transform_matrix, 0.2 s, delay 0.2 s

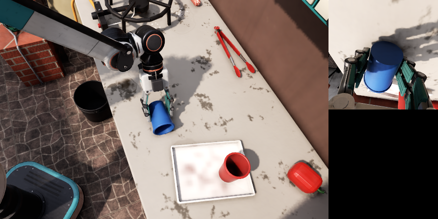R 498 -535 39, -37 -31 -88, 64 -77 0, 64. Camera 132 -673 770, 46 15 -88, 40 -92 5
matrix: 0.674 0.641 -0.367 0.498 0.563 -0.767 -0.306 -0.535 -0.478 0.000 -0.878 0.039; gripper: 0.064

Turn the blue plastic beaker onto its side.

matrix: 0.673 0.642 -0.368 0.497 0.564 -0.767 -0.306 -0.534 -0.478 -0.002 -0.878 0.038; gripper: 0.088
